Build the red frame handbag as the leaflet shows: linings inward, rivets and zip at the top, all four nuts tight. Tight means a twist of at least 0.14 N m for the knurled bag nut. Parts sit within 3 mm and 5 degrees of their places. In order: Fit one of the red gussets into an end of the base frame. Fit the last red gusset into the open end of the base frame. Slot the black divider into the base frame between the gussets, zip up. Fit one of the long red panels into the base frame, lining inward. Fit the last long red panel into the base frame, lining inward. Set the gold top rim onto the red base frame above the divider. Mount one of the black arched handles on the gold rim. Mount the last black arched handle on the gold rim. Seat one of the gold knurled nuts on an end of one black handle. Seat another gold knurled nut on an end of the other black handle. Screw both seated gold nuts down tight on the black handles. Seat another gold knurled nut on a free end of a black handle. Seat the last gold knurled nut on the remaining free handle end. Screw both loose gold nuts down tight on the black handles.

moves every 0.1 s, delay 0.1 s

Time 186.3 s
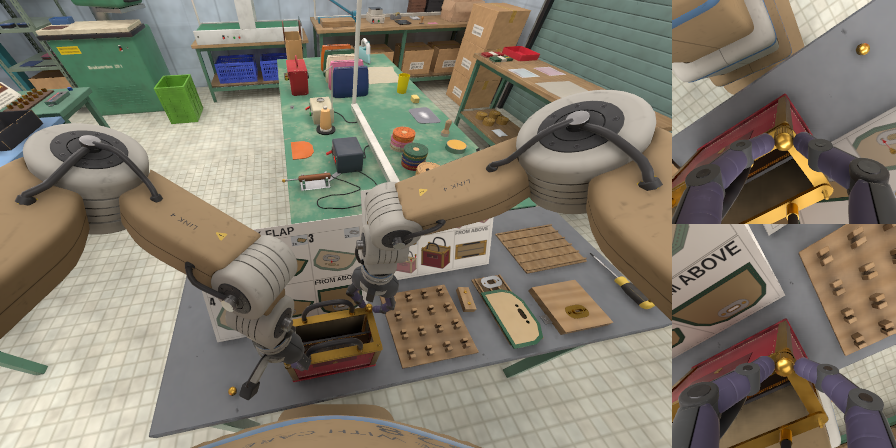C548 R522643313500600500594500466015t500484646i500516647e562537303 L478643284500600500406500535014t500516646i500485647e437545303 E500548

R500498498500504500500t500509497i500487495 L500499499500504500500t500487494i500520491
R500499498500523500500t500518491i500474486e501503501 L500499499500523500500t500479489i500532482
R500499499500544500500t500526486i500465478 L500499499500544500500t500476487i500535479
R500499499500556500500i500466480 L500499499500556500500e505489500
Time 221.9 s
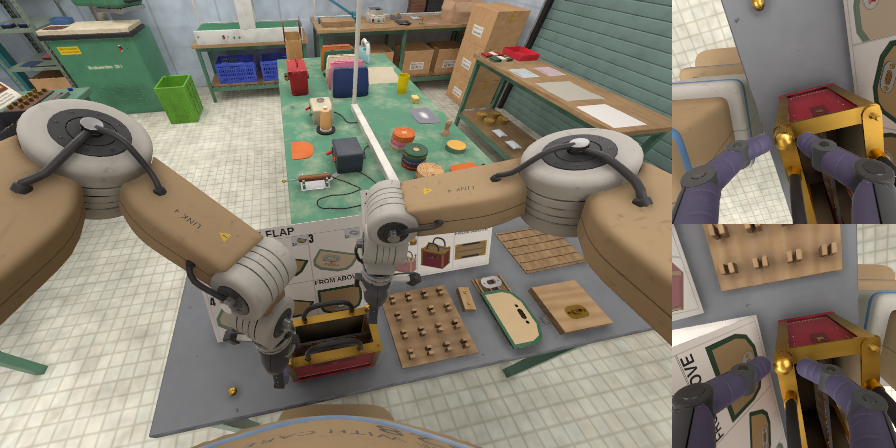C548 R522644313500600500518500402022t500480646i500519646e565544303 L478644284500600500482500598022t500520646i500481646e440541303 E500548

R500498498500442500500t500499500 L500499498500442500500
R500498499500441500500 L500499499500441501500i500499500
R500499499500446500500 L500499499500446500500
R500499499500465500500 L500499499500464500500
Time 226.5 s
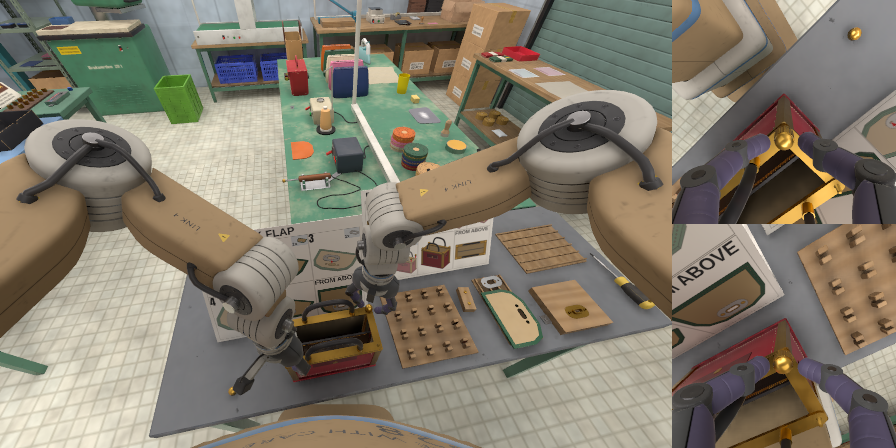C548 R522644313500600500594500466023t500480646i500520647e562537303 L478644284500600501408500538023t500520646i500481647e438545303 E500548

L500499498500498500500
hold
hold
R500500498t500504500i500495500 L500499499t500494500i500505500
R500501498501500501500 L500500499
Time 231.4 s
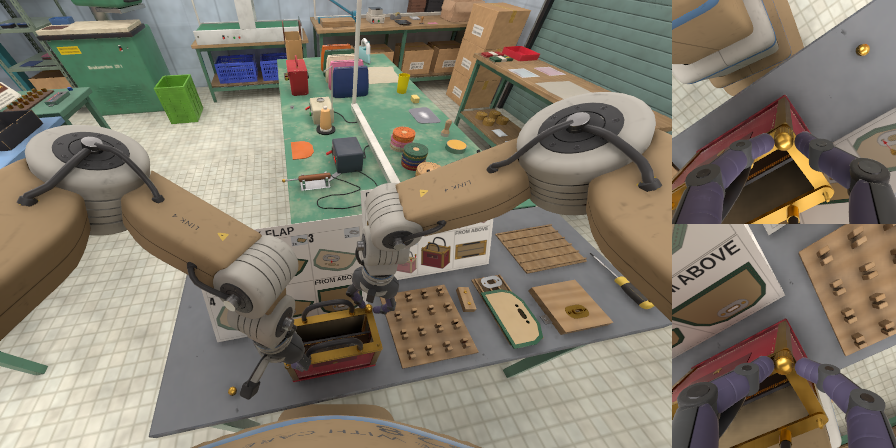C548 R522644313500600501594500466016t500484646i500516646e562538303 L478644284500600500406500535015t500516646i500485647e437546303 E500548

Rt500499500i500496500 Lt500496500i500501500
Rt500501500i500499500 Lt500491496i500515494
R501499499500504500500t500510496i500486494 L501499499500503500500t500482491i500529485
R500499499500523500500t500521490i500473486 L501500499500522500500t500475486i500538477
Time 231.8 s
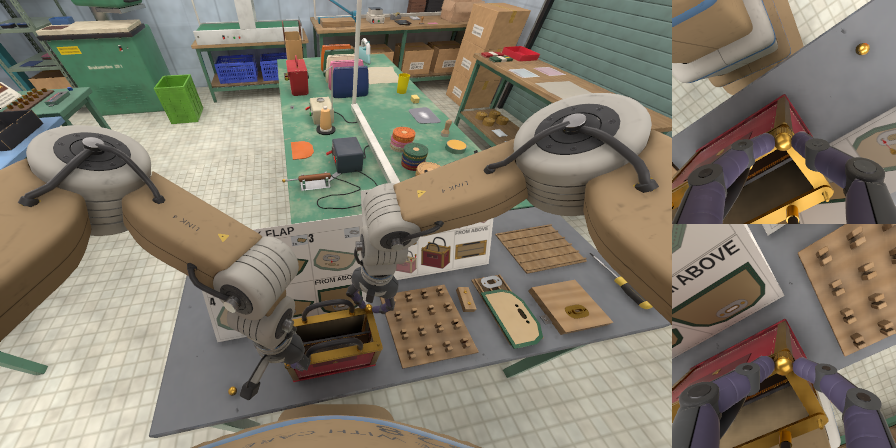C548 R522644313500600500593500464013t500485646i500514646e562538303 L478644284500600500407500536011t500514646i500486647e438546303 E500548

R500499499500544500500t500526486i500466479 L500500499500544500500t500476487i500536478
R501499499500556500500i500467481 L500500499500557500500t500476487
R501500498500557500500i500467481e505512500 L500500499500558500500e504491501
R501500498500558500500t500523488i500468482 L500500499500558500500
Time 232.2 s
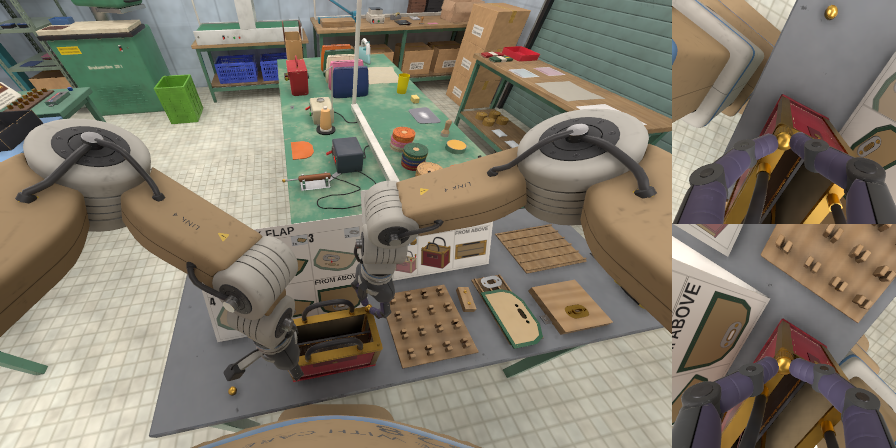C548 R522644313500600500549500413008t500487645i500512645e564543303 L478644284500600500451500587008t500513645i500488646e439543303 E500548

R501500498500559500500 L500500499500559500500
R501501499500559500500t500520490i500472484 L500500499500559500500e505491500
R500502499500559500500t500515494i500478489 L500500499500560500500
R501502499500559500500t500510496i500483492 L500500499500560500500
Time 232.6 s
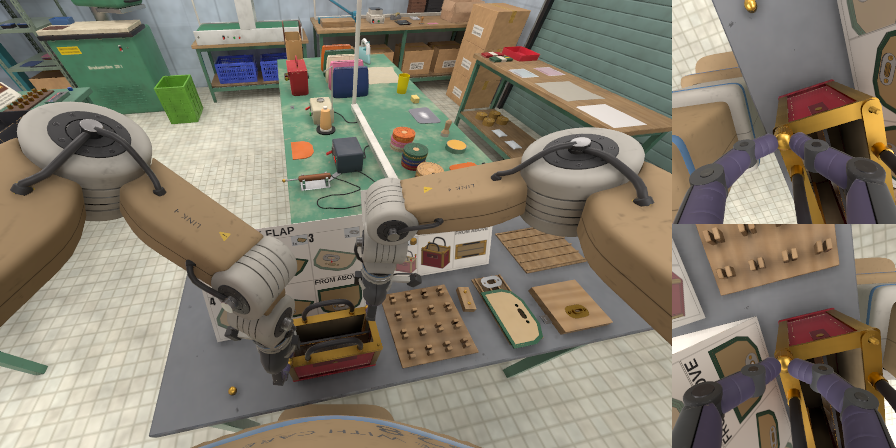C548 R522643313500600500469500405005t500489644i500511645e567548304 L478644285500600500531500595008t500513645i500488646e441539303 E500548

R501502499499555500500t500506498i500489496 L500500499500555500500e506491499
R500502499499535500500t500502499i500495498 L500500499500535500500
R500503499500515500500 L499501500500515500500t500479489i500534480
Rt500501500i500496499 Lt500486493i500528485
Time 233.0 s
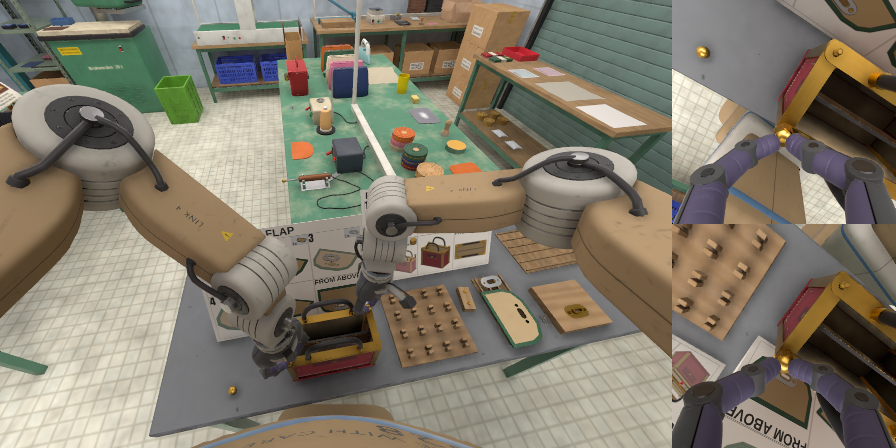C548 R521643314500600499426499433006t500489644i500511645e568551304 L478643285500600499574500567003t500509643i500489645e443536303 E500548

Lt500490496i500522489
Ri500497499 Lt500494498i500515494
R500502498t500501500i500499500 Lt500498499i500505498
R500501498t500499500i500501500 L499501501t500501500i500499500
Rt500497500i500503500 Lt500503500i500497500
R500501498500497500500t500496500i500504500 L499501500501496500500t500505500i500496500
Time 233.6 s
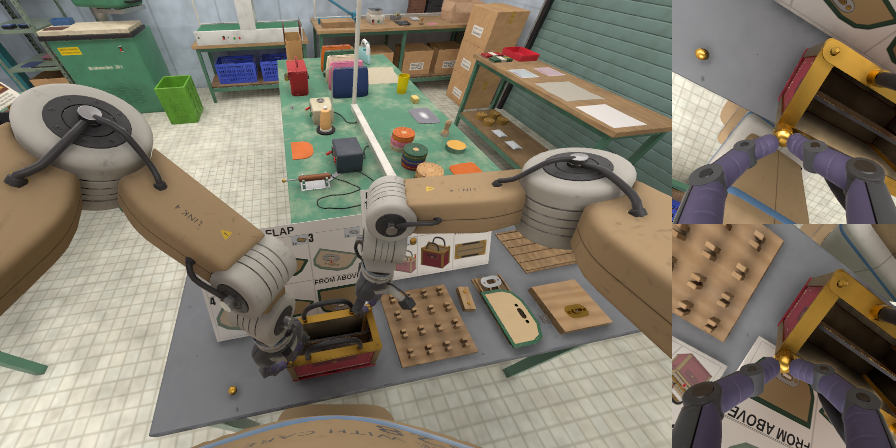C548 R522643313500600500426500433008t500488644i500513645e568551303 L478643285500600499575500567007t500511644i500487646e442536303 E500548

R500501498500480500500 L499501499501477500500t500504500
R500500498500462500500t500498500 L499500499501457500500
R500499498500453500500e495487501 L500499498500446500500i500499500
R500498499500450500500 L500499498500442500500
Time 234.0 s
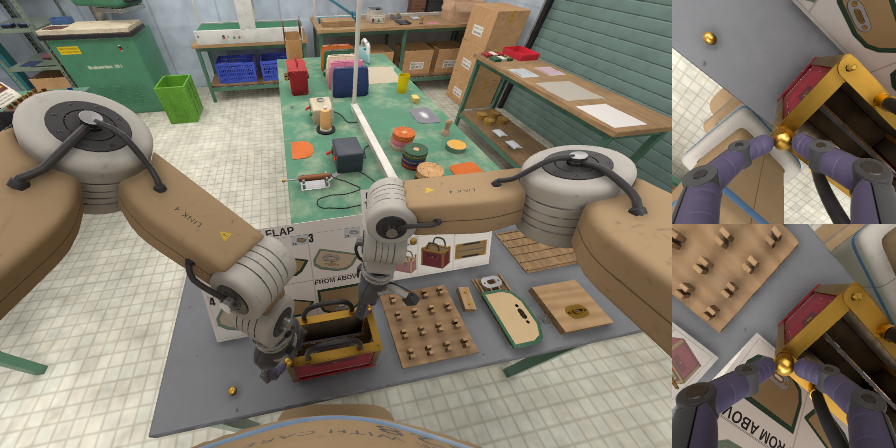C548 R522644313500600499454499411015t500484644i500516645e567549303 L478644284500600500542500591015t500515644i500483646e441539303 E500548

R500498499500451500500 L500499499500443500500t500502501i500499500e494507501
R500498499501450500500t500499500 L500499499500442500500t500503502i500498501
R500499498501450500500 L500499499500442500500t500503502
R500499498500454500500t500498501i500501501 L500499498500442501500t500503501i500498501
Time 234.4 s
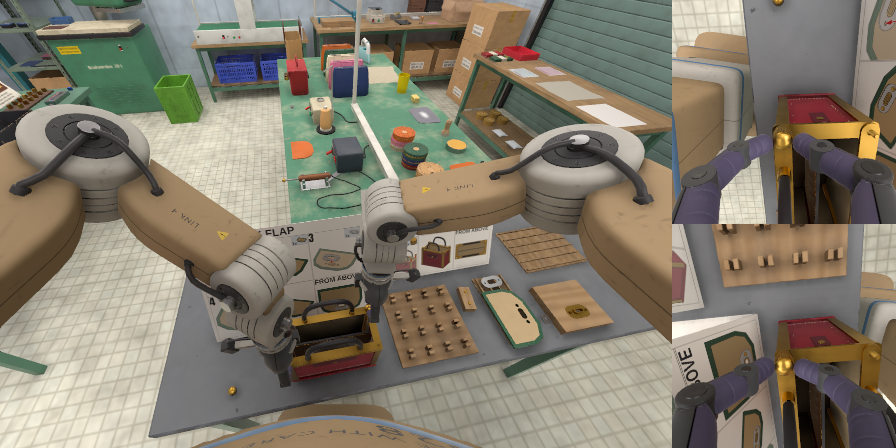C548 R522643313501600500522500402016t500484644i500516645e565544303 L478643284501600500463500593018t500517645i500482646e438542303 E500548

R500499499500470500500t500497501i500502501 L500499499500442501500e497507500
R500498499500489500500t500498501i500502501 L500499499500447500500t500502500
Rt500498501i500502501 L500499499500465500500i500499500
R500499499500500500500i500502501 L500499498500485500500
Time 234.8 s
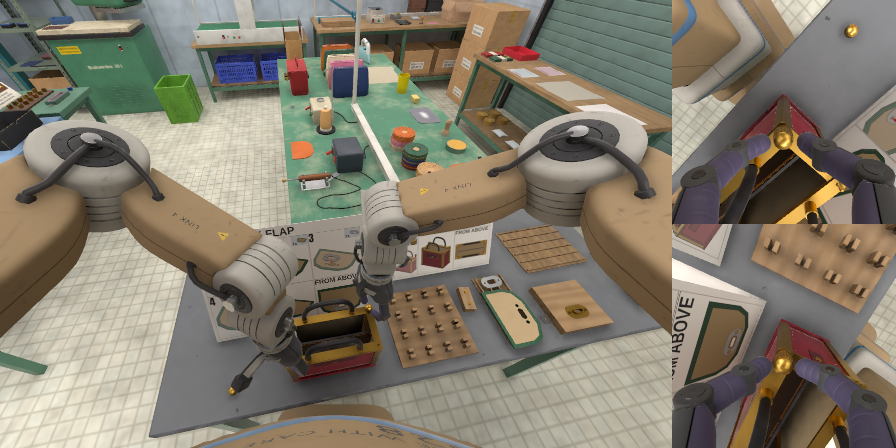C548 R522644313501600500555500416020t500481645i500518646e564542303 L478644284500600500408500540022t500520646i500481647e437546303 E500548

hold
Rt500499500
Rt500505500i500495500
R501499498 L500502499
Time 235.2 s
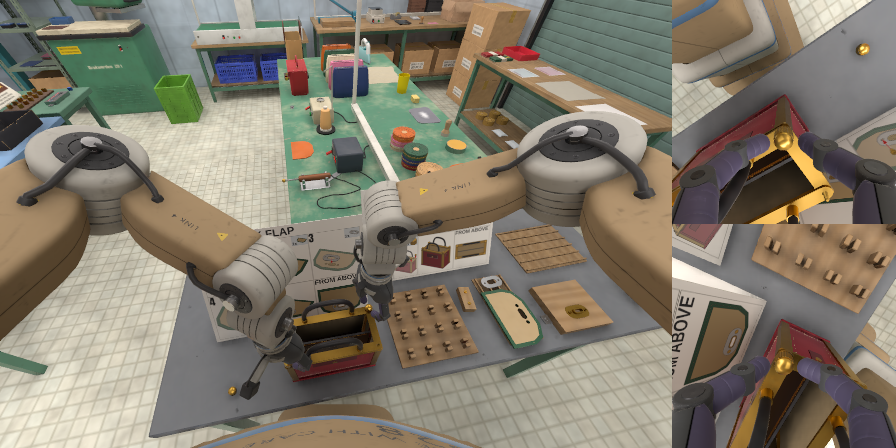C548 R522644313501600500555500416021t500481646i500518647e564542303 L478643284500600500406500535023t500520646i500480647e437546303 E500548

R501500498500500501500 L500504499
Rt500500501i500495500 L500503499
Rt500501500i500499500 L500501499
Rt500511495i500486494
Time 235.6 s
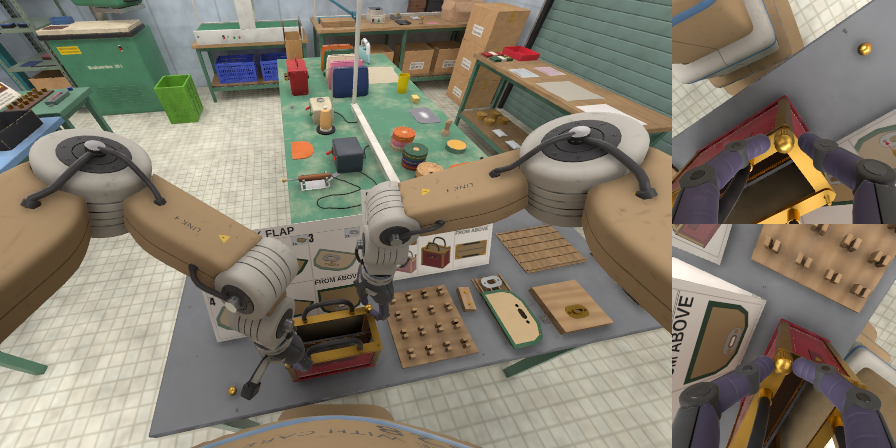C548 R522644313500600500555500416012t500485646i500513646e565542304 L478645284500600500406500535022t500520646i500481646e437547303 E500548

Rt500521490i500474486
Rt500526486i500466479 Li500498501
hold
Ri500468481 Lt500496500i500503501
Rt500523488
Rt500522489i500470483 L499501500
Lt500501500i500504500
